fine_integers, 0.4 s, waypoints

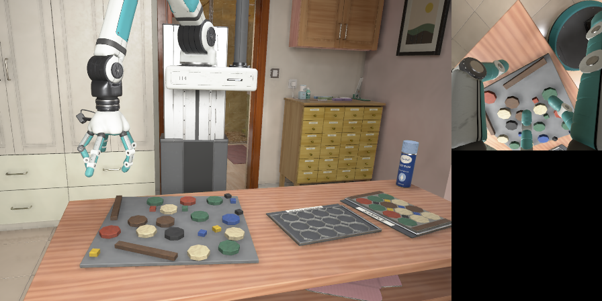R 450 -245 134, 0 0 -100, -8 100 0, 82, tips 0 -56 147, 113 -37 129, 27 37 147, -27 37 147, -113 -37 129. Base. Camera 1347 -52 412, -96 13 -26, 13 99 4
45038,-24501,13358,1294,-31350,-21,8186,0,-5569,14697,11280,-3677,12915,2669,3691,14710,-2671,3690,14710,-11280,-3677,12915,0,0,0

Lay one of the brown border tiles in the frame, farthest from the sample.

45051,-24523,13404,1284,-31357,-15,4812,0,-3905,14650,11323,-3700,12911,1548,2190,14666,-1550,2189,14666,-11324,-3700,12911,-4,-4,0
